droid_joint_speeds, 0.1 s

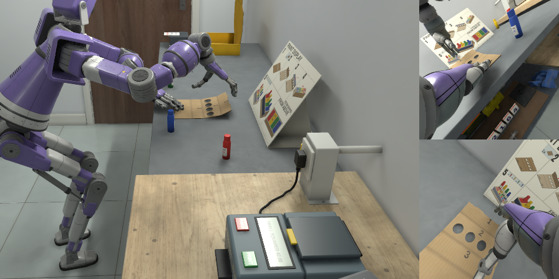R joints 107 58 -53 89 -117 93 -142, 586 -349 923, -20 5 -98, 94 -26 -21, 96, tips 15 -36 106, 21 129 107, 4 130 108, -12 130 105. L joints 98 -5 -87 107 24 -80 65, 386 -251 819, 12 -15 -98, -71 68 -19, 29, tips 56 -104 74, 27 -143 97, 4 -154 101, -18 -145 98. Torso joints 305. Base. Camera -116 -1782 1566, 38 79 -47, 91 -42 3

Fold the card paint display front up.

[-0.27, 0.11, -0.05, 0.23, -0.06, -0.22, 0.18, 0.00, 0.000, 0.000, 0.000, 0.000, 0.000, 0.000, 0.000, 0.000, 0.000, 0.000, 0.000, 0.000, 0.00, 0.01, 0.00, 0.02, 0.00, -0.01, 0.01, 0.85, 0.000, 0.000, 0.000, 0.000, 0.000, 0.000, 0.000, 0.000, 0.000, 0.000, 0.000, 0.000, 0.000, 0.000, 0.000, 0.00]
